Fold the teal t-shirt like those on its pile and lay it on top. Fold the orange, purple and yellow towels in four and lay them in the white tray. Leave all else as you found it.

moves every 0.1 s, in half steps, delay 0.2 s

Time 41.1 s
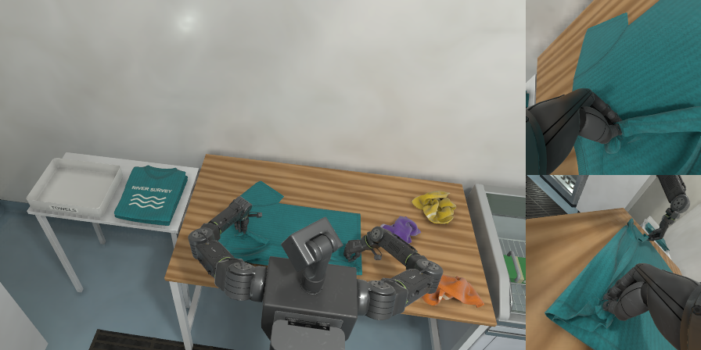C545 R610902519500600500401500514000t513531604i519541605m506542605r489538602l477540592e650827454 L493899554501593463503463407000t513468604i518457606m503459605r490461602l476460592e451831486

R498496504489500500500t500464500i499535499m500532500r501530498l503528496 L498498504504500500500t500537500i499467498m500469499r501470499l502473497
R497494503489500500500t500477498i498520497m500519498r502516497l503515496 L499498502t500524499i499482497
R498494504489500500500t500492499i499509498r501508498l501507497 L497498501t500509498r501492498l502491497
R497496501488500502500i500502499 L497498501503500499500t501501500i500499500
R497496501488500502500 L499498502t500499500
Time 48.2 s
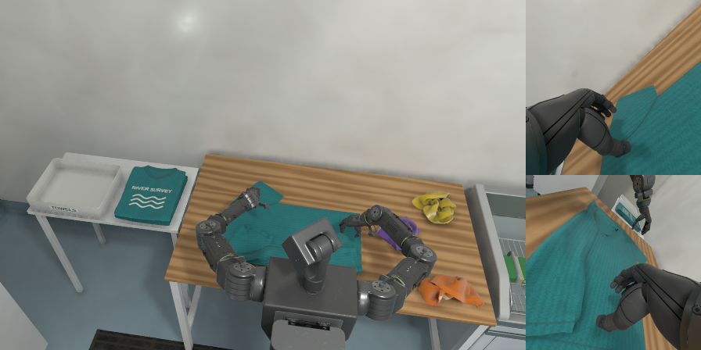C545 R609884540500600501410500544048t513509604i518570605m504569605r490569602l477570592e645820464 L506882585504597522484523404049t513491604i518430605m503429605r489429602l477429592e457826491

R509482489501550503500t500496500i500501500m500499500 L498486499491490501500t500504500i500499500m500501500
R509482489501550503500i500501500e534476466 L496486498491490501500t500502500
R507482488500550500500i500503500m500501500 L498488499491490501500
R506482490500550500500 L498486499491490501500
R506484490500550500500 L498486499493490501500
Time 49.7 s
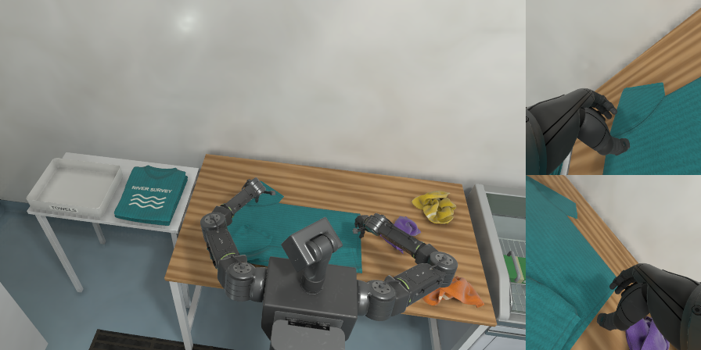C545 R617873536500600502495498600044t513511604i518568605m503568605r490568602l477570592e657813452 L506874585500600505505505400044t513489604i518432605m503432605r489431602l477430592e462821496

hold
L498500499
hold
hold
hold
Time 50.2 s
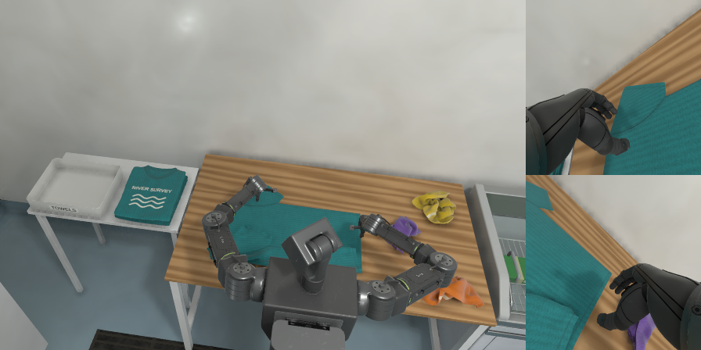C545 R619872535500600503514497599044t513511604i518568605m503568605r490568602l477570592e657813452 L506872585500600502509502400044t513489604i518432605m503432605r489431602l477430592e463820497

B502500500
B510500500
B520500499
R496504505498500499500 B531500499
B539500498
B544500498
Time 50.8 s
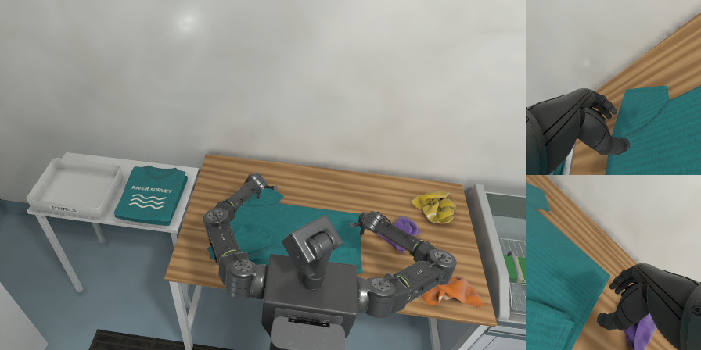C545 R619871540500600503514497599044t513511604i518568605m503568605r490568602l477570592e657814456 L507871590500600503508503400044t513489604i518432605m503432605r489431602l477430592e464820501

B547499498
L496498494 B548499499
B546500498
R497500497 B541500498
B534500499
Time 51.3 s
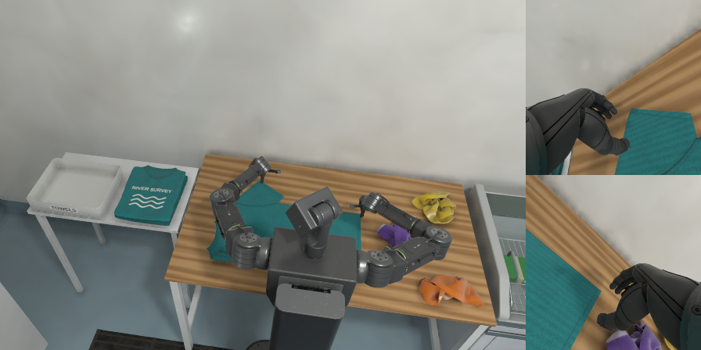C545 R624872565500600502515498599044t513511604i518568605m503568605r490568602l477570592e661813479 L512872616500600502508502400044t513489604i518432605m503432605r489431602l477430592e468820525

B525500499
B515500499
hold
hold
hold
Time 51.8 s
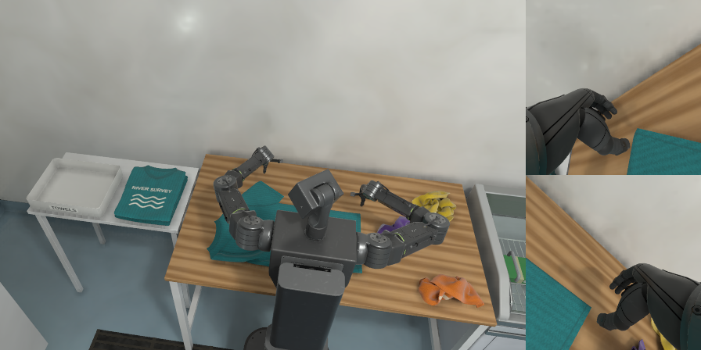C545 R627872580500600502516498599044t513511604i518568605m503568605r490568602l477570592e664813495 L515872630500600502507502400044t513489604i518432605m503432605r489431602l477430592e470820542

hold
hold
hold
hold
hold
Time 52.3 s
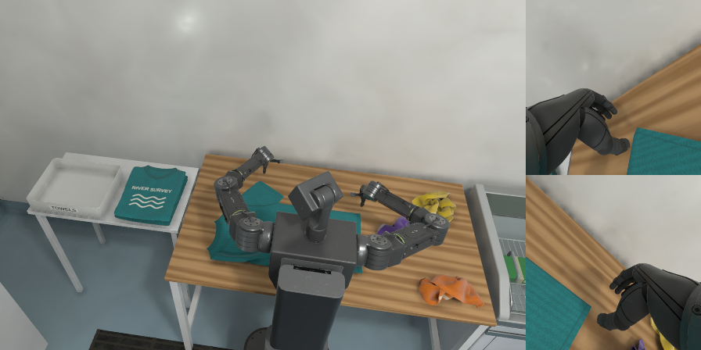C545 R627872579500600502515498599044t513511604i518568605m503568605r490568602l477570592e664813495 L514872630500600502507502400044t513489604i518432605m503432605r489431602l477430592e471820542

hold
hold
R496502498
hold
hold
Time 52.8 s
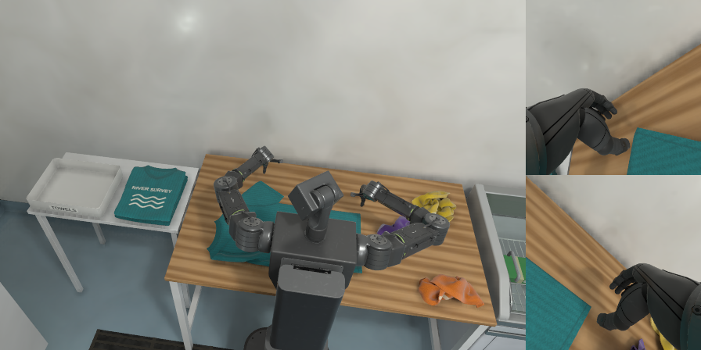C545 R627872579500600502516498599044t513511604i518568605m503568605r490568602l477570592e664813495 L514872629500600502507502400044t513489604i518432605m503432605r489431602l477430592e471820542

R497500497
R497506497e508504486 L496506498e518504508
R496520498e508518486 L496520498e518518508
R496540498e508538486 L496540498e519536506
R496556498e505552487 L498558499e521550507
R496568498e505560487 L498570499e524560506
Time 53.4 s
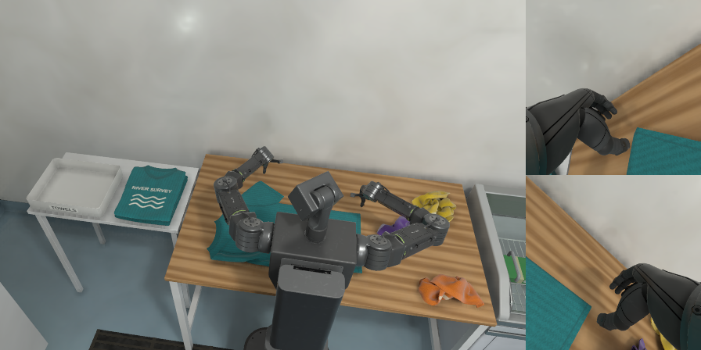C545 R627873579500600502516498599044t513511604i518568605m503568605r490568602l477570592e664814495 L514873629500600502507502400044t513489604i518432605m503432605r489431602l477430592e471821542

R496566498e507558488 L498566499e521558507
R496564498e507558488 L499564497e521558507
R496556498e508554486 L499556497e518554508
R497542497e510548487 L497544497e517548507
hold
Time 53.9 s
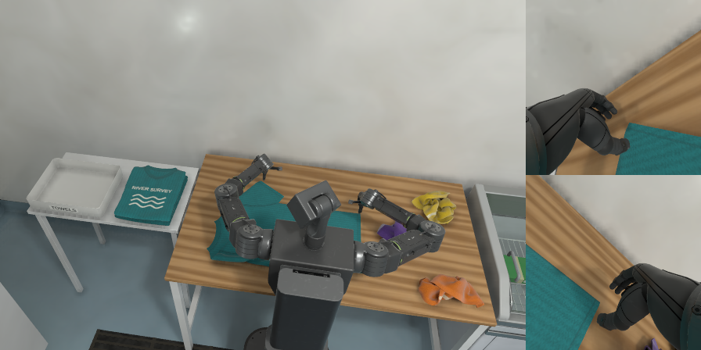C545 R626885579500600502515498599044t513511604i518568605m503568605r490568602l477570592e664826495 L514885630500600502507502400044t513489604i518432605m503432605r489431602l477430592e471832542

hold
R496502498
hold
hold
R497520501 L496520500500502500500
